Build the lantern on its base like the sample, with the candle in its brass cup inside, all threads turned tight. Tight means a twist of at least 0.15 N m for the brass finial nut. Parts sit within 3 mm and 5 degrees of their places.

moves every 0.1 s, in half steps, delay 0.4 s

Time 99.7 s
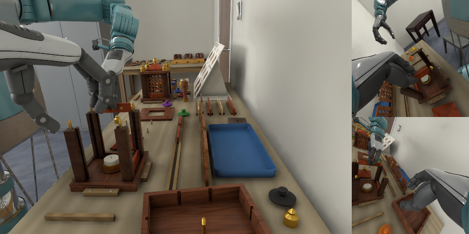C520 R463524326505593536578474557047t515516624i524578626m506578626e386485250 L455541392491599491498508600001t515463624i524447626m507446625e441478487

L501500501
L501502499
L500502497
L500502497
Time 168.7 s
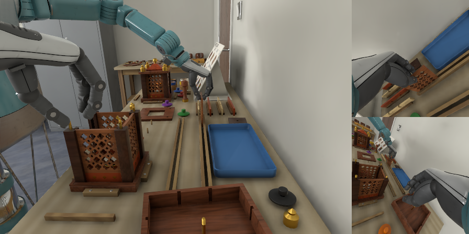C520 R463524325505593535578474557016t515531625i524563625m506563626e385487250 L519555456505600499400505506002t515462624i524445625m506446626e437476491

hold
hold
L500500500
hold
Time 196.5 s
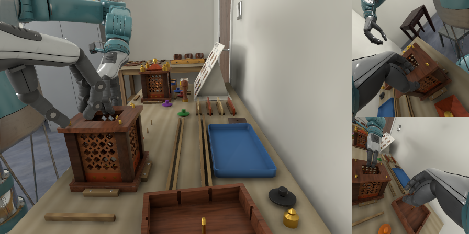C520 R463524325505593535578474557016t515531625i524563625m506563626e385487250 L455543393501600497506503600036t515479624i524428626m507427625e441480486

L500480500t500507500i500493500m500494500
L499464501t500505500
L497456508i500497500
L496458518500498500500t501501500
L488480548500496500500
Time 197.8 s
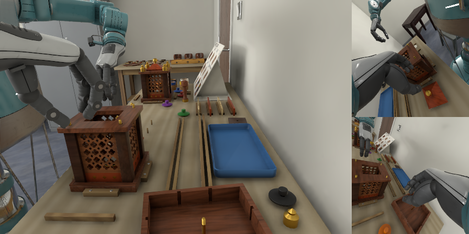C520 R463524325505593535578474557016t515531625i524563625m506563626e385487250 L449540415501600497499503600052t515487624i524420626m507420625e425478503

L473548599503490500500
L473550599503490500500
L473548599501492501500
L475546597501492501500
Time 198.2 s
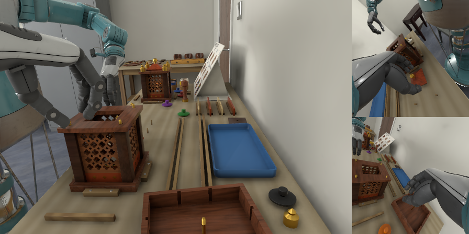C520 R463525325505593535578474557016t515531625i524563625m506563626e385487250 L443550435501600498493502600052t515487624i524420626m507420625e406479514

L476544590501492501500
L481536572503494500500
L487524549503496500500
L494514528
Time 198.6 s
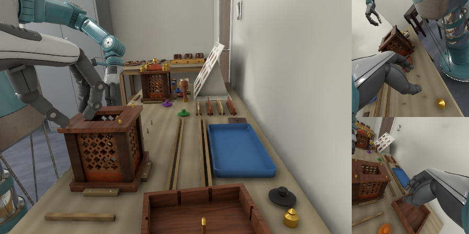C520 R463524325505593535578474557016t515531625i524563625m506563626e385487250 L438560456500600499486501599052t515487624i524420626m507420625e389478518

L498508513
L500502503500500500500
L500500500
hold
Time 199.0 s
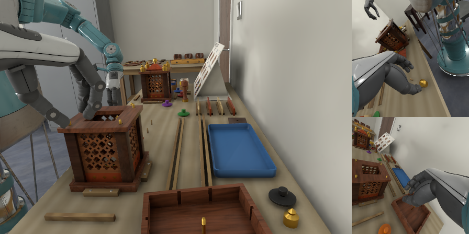C520 R463524325505593535578474557016t515531625i524563625m506563626e385487250 L434566470500600500482500598052t515487624i524420626m507420625e382476519

hold
L500522500t500495500i500505500m500505500
L501542501t500489500i500511500m500511500
L501554501t500488500i500512500m500512500
L500554500t500489500i500513500m500512500
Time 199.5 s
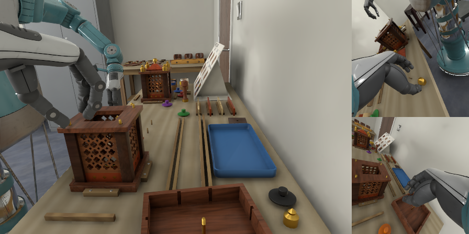C520 R463524325505593535578474557016t515531625i524563625m506563626e385487250 L434567470500600500482500598052t515487624i524420626m507420625e382476519

L500538500501498499500t500489500i500512500m500511500
L500518500t500491500i500506500m500505500
L500504500t500496500i500504500m500505500
L500502500t500497499i499503499m500502499
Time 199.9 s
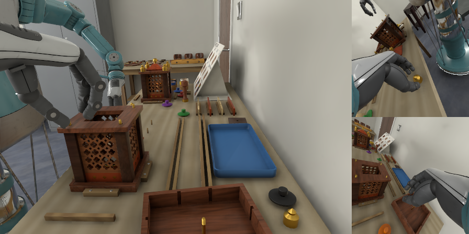C520 R463524325505593535578474557016t515531625i524563625m506563626e385487250 L434575471500600500482500598032t515477625i524430626m507430625e386478519

Lt501490497i499507498m499505498
Lt502484494i498509496m499507496
Li498508497
Lt502482494i498510497m500509497
Lt502481494i498511497
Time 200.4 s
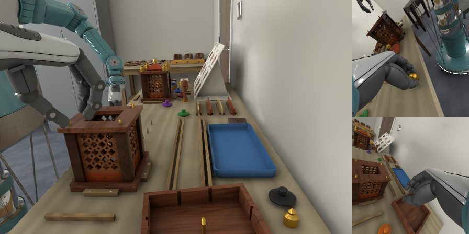C520 R463524325505593535578474557016t515531625i524563625m506563626e385487250 L434579470501600500481500598019t515472625i524438626m507437626e389480518

L500486500
L500468500
L500452500
L500446500
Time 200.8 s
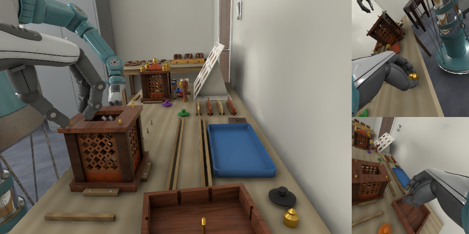C520 R463524325505593535578474557016t515531625i524563625m506563626e385487250 L434579471501600500481500598017t515471624i524438625m506439625e389480518

L500456500e470490501
L500474500e483498500
L500490500e493500499
Le499500499
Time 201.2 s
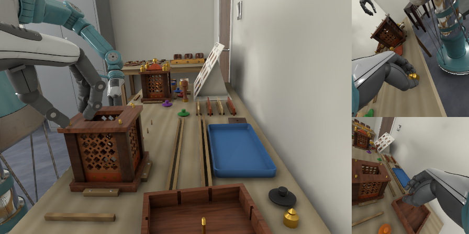C520 R463524325505593535578474557016t515531625i524563625m506563626e385487250 L434572471501600500481500598017t515471624i524439626m506439625e386478519

L500500500
hold
hold
L511492486499502501500
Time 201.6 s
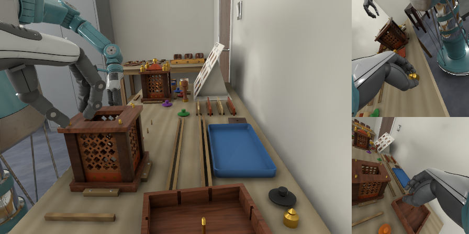C520 R463524325505593535578474557016t515531625i524563625m506563626e385487250 L434567471501600500481500598017t515471624i524439626m506439625e382476519

L524484471500504500500
L542472448500506500500
L552462430500508500500
L555456416500508500500
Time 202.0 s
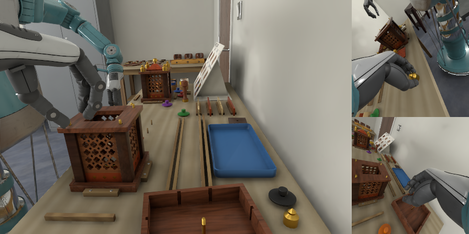C520 R463524325505593535578474557016t515531625i524563625m506563626e385487250 L434567470500600500481500598017t515471624i524439626m506439625e382476519

L551454411499508499500
L544452407499510499500e574504481
L535450404499510499500e578500474
L524450401500510500500e578492471
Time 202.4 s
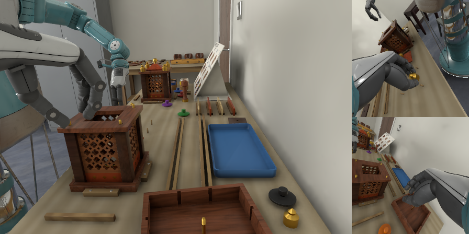C520 R463524325505593535578474557016t515531625i524563625m506563626e385487250 L443561459500600500486500599017t515471624i524439626m506439625e390478518

L514450400500508500500
L503450400499508499500
L491450399499510499500t501481495
L481450401497510500500
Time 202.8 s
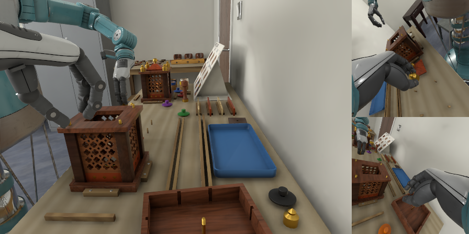C520 R463524325505593535578474557016t515531625i524563625m506563626e385487250 L452551439501600500493500600017t515471624i524439626m506439625e405479514

L474452402499510501500
L467454403500508500500e567474440
L461458409499508499500t501483495m499507497
L463472425499506499500t501484495i499510497
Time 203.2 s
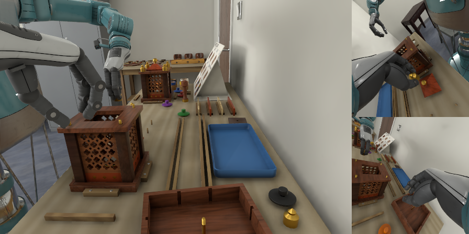C520 R463524325505593535578474557016t515531625i524563625m506563626e385487250 L451541418501600500499500600017t515471624i524439626m506439625e421477506

L470490446499504501500t501485495i499509497
L485512470499502501500t501486496m500506497
L493528490
L499526501t501485496
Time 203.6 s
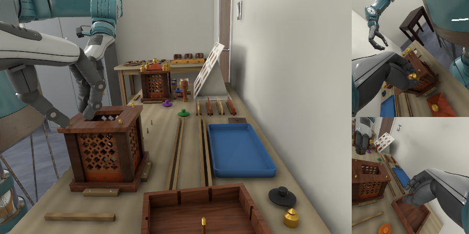C520 R463524325505593535578474557016t515531625i524563625m506563626e385487250 L444532399501600499506501600017t515471625i524439626m506439625e434473494

L501514501t501484495i498509497m500507497
hold
hold
Lt502483495
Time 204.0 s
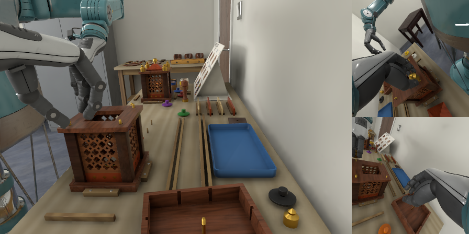C520 R463525325505593535578474557016t515531625i524563625m506563626e385487250 L441534393501600499507501600017t515471624i525439626m506439625e439474488

Li498510497
hold
L500500500501500499500
L500502500500502497500
L499504501500502497500
L499506501
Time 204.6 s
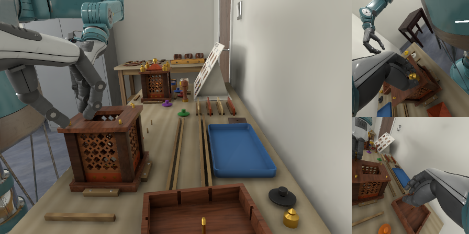C520 R463524325505593535578474557016t515531625i524563625m506563626e385487250 L441536393501600499507501600017t514471624i525439626m506439625e439475488

L500508500
L500508500t502484496
L500508500
L500506500
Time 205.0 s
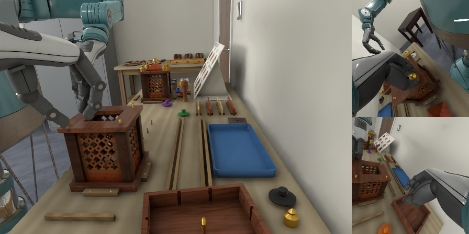C520 R463524325505593535578474557016t515531625i524563625m506563626e385487250 L441536393502600499508501600017t514471624i525439626m506439625e439475488

L500506500
Lt503485496i498509497m500506498
hold
Lt502486496i498508497m500505498
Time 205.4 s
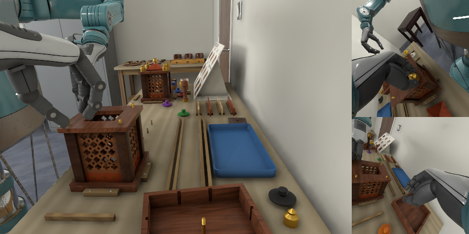C520 R463524325505593535578474557016t515531625i524563625m506563626e385487250 L441538394502600499508501600017t514471625i525439626m506439625e439476488

hold
Lt502487496
L500500500500506500500
L500498500500514500500t502485495
L500500500501532501500t503483495i498510497m500506498
L501502501501550504500t502482495m500507498
L501502501501574504500t502481494i498511496
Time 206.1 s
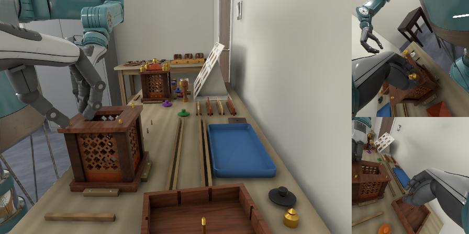C520 R463524325505593535578474557016t515531625i524563625m506563626e385487250 L441538394502600499508501600017t515471625i524439626m506439625e439477488

L500502500501594501500m500507497
L500502500500606500500t501483495e539516425
L500500500500608500500
L500500500500608500500
